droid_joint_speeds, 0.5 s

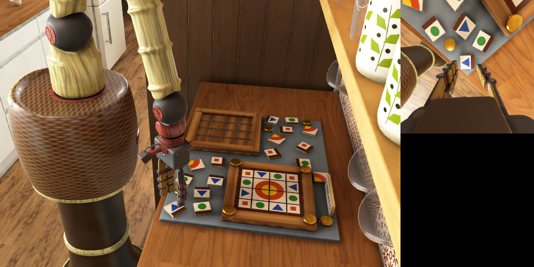R joints 46 14 45 104 0 18 -83, 333 -309 76, 0 0 -100, 61 -80 0, 52. Torso joints 417. Base. Camera 385 -1160 843, 2 83 -55, 100 -2 0

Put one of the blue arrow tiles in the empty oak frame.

[-0.01, 0.07, 0.03, -0.05, 0.00, -0.05, 0.01, 0.60, 0.000, 0.000, 0.000, 0.000]
